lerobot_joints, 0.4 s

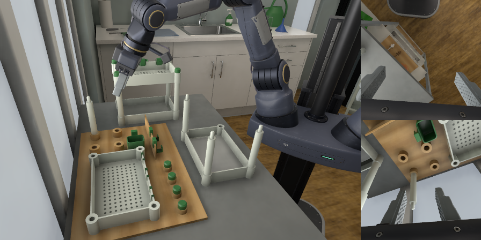R joints 10 23 -19 68 -27 62 43, 506 -550 219, 17 -36 -92, 90 43 0, 45. L joints -37 12 -2 91 -16 89 37, 367 90 292, 0 0 -100, 0 100 0, 110. Torso joints 503. Base. Camera 991 -99 506, -76 -39 -52, -48 88 4
{"right_j1.pos": 10.4, "right_j2.pos": 23.2, "right_j3.pos": -19.3, "right_j4.pos": 68.3, "right_j5.pos": -26.5, "right_j6.pos": 62.2, "right_j7.pos": 42.8, "right_grip.pos": 41, "left_j1.pos": -37.0, "left_j2.pos": 11.5, "left_j3.pos": -2.3, "left_j4.pos": 90.8, "left_j5.pos": -15.9, "left_j6.pos": 89.4, "left_j7.pos": 36.6, "left_grip.pos": 100, "t1.pos": 503.1, "forward.pos": 0.0, "left.pos": 0.0, "turn_left.pos": 0.0}

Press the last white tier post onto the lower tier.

{"right_j1.pos": 23.8, "right_j2.pos": 35.7, "right_j3.pos": -17.5, "right_j4.pos": 43.2, "right_j5.pos": -17.5, "right_j6.pos": 69.2, "right_j7.pos": 30.2, "right_grip.pos": 41, "left_j1.pos": -37.0, "left_j2.pos": 11.5, "left_j3.pos": -2.3, "left_j4.pos": 90.8, "left_j5.pos": -15.9, "left_j6.pos": 89.5, "left_j7.pos": 36.6, "left_grip.pos": 100, "t1.pos": 503.1, "forward.pos": 0.0, "left.pos": 0.0, "turn_left.pos": 0.0}
